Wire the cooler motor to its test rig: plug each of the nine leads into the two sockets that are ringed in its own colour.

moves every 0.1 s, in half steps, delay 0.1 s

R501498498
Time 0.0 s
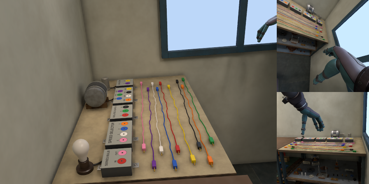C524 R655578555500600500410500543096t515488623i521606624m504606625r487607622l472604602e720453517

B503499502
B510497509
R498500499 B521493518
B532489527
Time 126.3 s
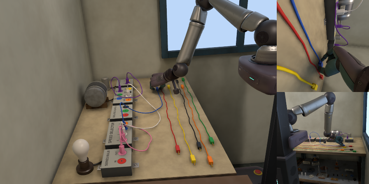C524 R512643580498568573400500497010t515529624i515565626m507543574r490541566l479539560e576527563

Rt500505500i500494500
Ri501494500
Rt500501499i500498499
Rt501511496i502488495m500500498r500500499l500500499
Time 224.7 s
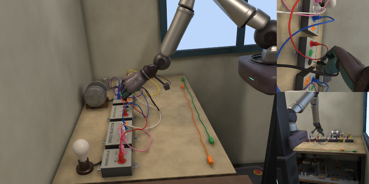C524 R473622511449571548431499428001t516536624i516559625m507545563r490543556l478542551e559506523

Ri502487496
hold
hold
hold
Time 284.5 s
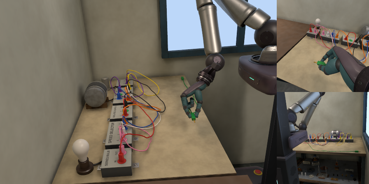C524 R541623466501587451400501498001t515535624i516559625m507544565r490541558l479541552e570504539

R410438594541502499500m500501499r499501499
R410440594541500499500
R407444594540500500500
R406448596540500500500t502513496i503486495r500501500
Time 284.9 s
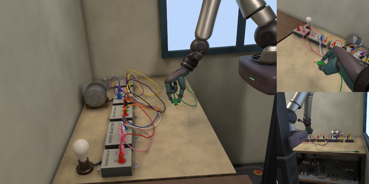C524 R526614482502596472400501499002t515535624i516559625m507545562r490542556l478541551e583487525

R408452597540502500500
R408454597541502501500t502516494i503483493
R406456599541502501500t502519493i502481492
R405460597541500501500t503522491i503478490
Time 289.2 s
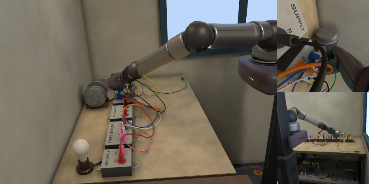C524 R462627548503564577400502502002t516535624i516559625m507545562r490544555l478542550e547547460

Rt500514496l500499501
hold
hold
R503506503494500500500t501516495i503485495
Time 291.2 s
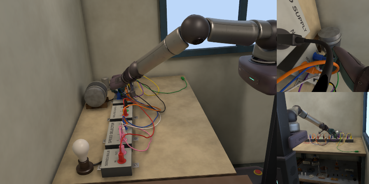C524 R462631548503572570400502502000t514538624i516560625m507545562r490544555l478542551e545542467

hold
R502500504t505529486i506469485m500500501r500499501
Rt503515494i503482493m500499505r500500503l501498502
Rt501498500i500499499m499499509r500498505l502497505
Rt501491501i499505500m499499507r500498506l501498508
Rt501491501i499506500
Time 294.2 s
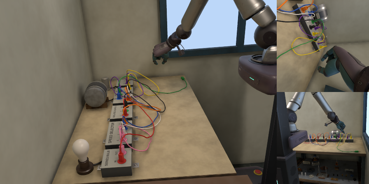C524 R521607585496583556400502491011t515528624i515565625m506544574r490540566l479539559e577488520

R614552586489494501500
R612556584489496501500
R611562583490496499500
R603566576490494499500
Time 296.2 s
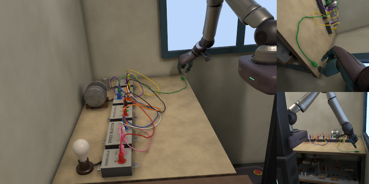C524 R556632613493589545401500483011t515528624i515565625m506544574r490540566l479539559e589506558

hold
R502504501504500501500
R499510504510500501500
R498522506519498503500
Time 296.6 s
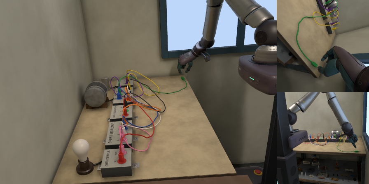C524 R556632613492589546401500483011t515528624i515565625m506544574r490540566l479539559e589506558

R496534507527496505500
R498542506536496507500
R499546504539496507500
R502542501537498506500
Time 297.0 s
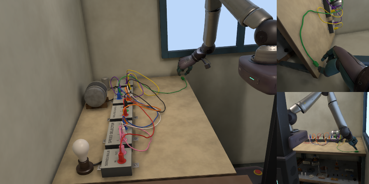C524 R555638614489581558402500482011t515528624i515565625m506544574r490540566l479539559e586511560

R504534498533498505500
R503524497523498504500
R501512498514498502500
R501504498
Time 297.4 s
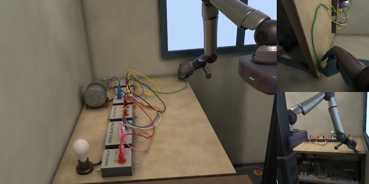C524 R555643615486570570402500480011t515528624i515565625m506544574r490540566l479539559e581520563

hold
hold
hold
Rt500504500i500496500
hold
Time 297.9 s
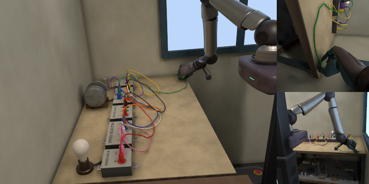C524 R555643615486568572402500480011t515528624i515565625m506544574r490540566l479539559e580521563

Rt499504500i500495500
Rt500504500i501495500
Rt500504500i501495500
Rt500499500i500497500
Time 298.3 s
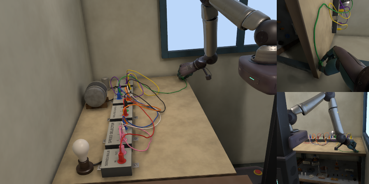C524 R555643615486568572402500480004t515533624i516560626m506544574r490540566l479539559e580521563

Rt501510497i501490496m500500499r500500499l500500499
Rt502521492i503480491m500500497r500500497l501500497
Rt503530487i505473486
Ri505475487m500500497r500500497
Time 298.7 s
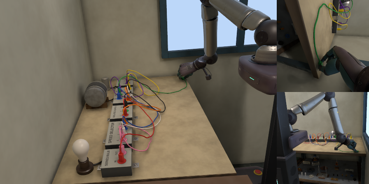C524 R555643615486568572402500480002t515534624i516557625m506544572r490540564l479539558e580521563

R501494498i505474487m500500497r500500497l501500497
R500484497t504528488m500500497r500500497
R492464485496500499500m500500497r500500497
R481444470490500496500m500500497r500500497l500500498
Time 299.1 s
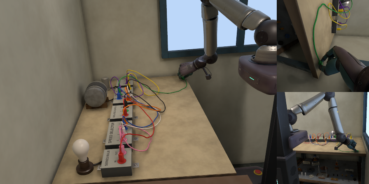C524 R554642615486568572402500480001t514535624i517557625m506544569r491540561l479539555e580520563

R464426450482502493500
R447418433475502489500m500500497r500501498l500501498
R435416417469504484500
R427422407467506480500
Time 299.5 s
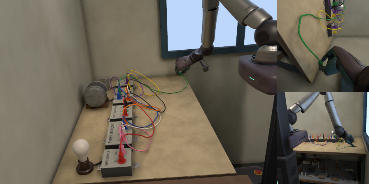C524 R548631607489576564402502480001t514534624i517557625m506544566r491540558l479540552e581508554

R428430409470506477500t505528487m500501497r499501499l500501499
R436442418473506476500
R444452427477506478500
R452464440481506479500t505528488r500501499l500501499e581478528
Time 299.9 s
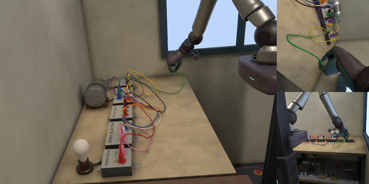C524 R537621592501586550402512482001t515535624i517557625m506545563r490541557l479541551e585494541

R463474454486504483500e607504572
R471474469491504489500e613522590
R477474478492502493500r500502499e592528577
R477474475492502493500
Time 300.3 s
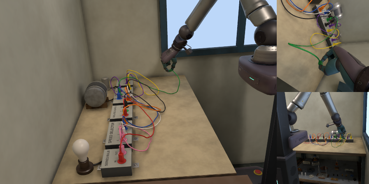C524 R532618584511589544403520483001t515535624i517557625m506545562r490542556l478542551e599492549

R477480472492502493500
R477484469491502492500
R477484469491500492500
R461476453485500487500
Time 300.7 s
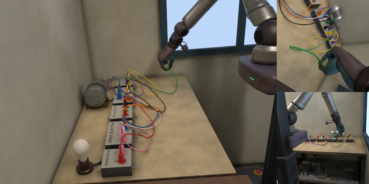C524 R528614580515590540404523484001t515535624i517557625m506545562r490543556l478542551e606496556

R443466429479502479500
R426458409473500474500
R418456397470500474500e442542518
R415456394467498477500
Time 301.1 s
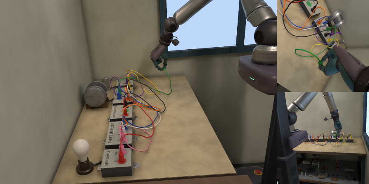C524 R519609568526592529407532481001t515535624i517557625m506545562r490543556l478542551e604500559

R415458394465498483500
R416462395464496487500
R416466395463496491500
R415470397461496496500
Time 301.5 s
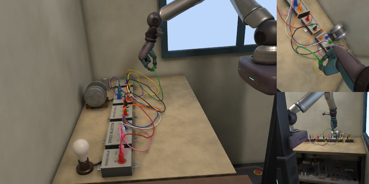C524 R507603553535593514411537474001t515535624i517557625m506545562r490543556l478542551e593507561

R415472397462498501500t506528488e434560506
R415478397459500507500
R415484397458502509500
R415492397457502510500
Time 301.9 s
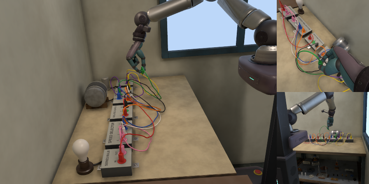C524 R491598533535593492412530464001t516535624i517557625m506545562r490543556l478542551e582516561

R413502398457504513500
R414518401457506513500
R417536407457506513500
R428562419457506510500
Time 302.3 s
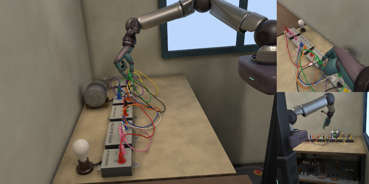C524 R479599518530591472410518460002t516535624i517557625m506545562r490543556l478542551e572528561

R442588436457506507500e453632496
R462600459459506504500e472638502
R480600477463506500500e485632503
R494582489469504499500
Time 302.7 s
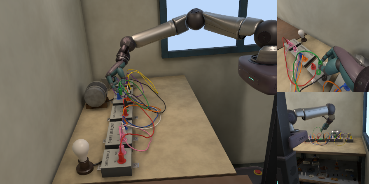C524 R467612504526581447408504461002t516535624i517557625m506545562r490543556l478542551e564547560

R501564496476502497500
R504540498
R503522500493500499500
hold
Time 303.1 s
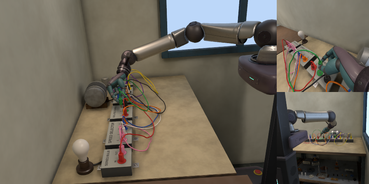C524 R467622503526573437408500462002t516535624i517557625m506545562r490543556l478542551e563563560

hold
hold
R513500501
R523502501
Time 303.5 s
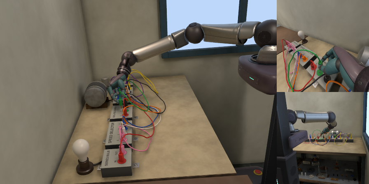C524 R467623503526573437408500461002t516535624i517557625m506545562r490543556l478542551e563564560

R529506504
R526508504t502529488i505473487
R520510501
R513512501
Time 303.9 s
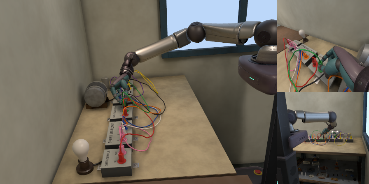C524 R471624504526573437408500462001t515535624i516557625m506545562r490543556l478542551e565564562

R506512500
R503510500i506471486
R501510498
R501510498
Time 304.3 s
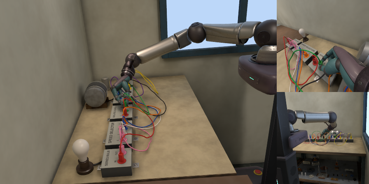C524 R472626504526573437408500462001t515535624i516558625m506545562r490543556l478542551e566564563

R501508498
hold
hold
hold
R503506497512500505500t504532486i506469484
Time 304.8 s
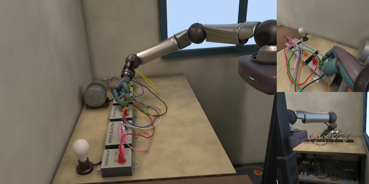C524 R472627504526573437408500462001t515535624i516557625m506545562r490543556l478542551e566565563

R502510494523500510500t504534484i507467482
R505512491535500515500
R506514490542500518500
R509514489547500519500
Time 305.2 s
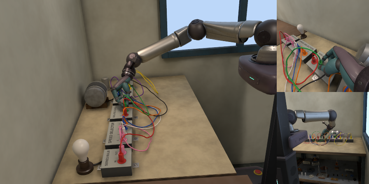C524 R472629504522581446408500462001t516535624i516557625m506545562r490543556l478542551e566561563

R511510491545500518500
R510516495
R510522498513500503500
R508526499
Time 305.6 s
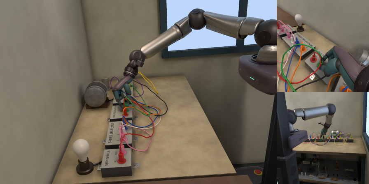C524 R472629503514593465408499462001t516535624i516557625m506545562r490543556l478542551e565548562

R508528497
R511530496
R511532496501498498500
R511532499
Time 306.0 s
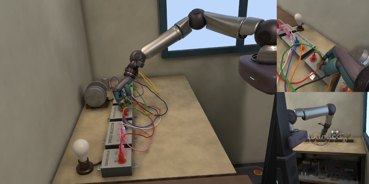C524 R472630503513592464407499462001t516535624i516557625m506545562r490543556l478542551e565548562

R508528499
R506510500
R501498498
R500496500e498502499
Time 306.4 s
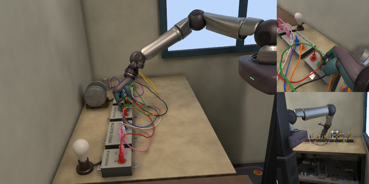C524 R472631503514592464408499462001t516536624i516558625m506545562r490543556l478542551e565549562

hold
hold
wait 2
Rt503531486i506469484m500500501r500499501l500500501
Rt502517494i503483493m500499505r500497503
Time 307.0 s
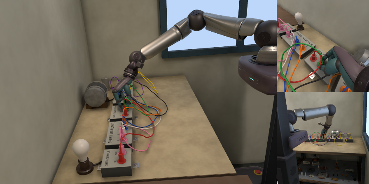C524 R472631503515592465408500461001t515535624i516558625m506545562r490543556l478542551e565549562

Rt500500499i500501499m500499509r500497505l501498505
Rt500494500i499507500m500499507r500498509l501498508
Rt500493500i499508500l501498507
R501498498t500493500i499507500m500500502
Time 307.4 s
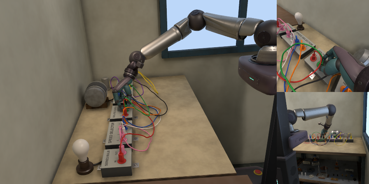C524 R472631503515592465408500461006t515532624i516562625m506544570r490540563l479540557e565549562

Rt500497500i500503500m500500502
Ri499500500m500500502l500500501
R502494501t500501500i500499500m500500502
R500486506
R498464514i500499500m500500502
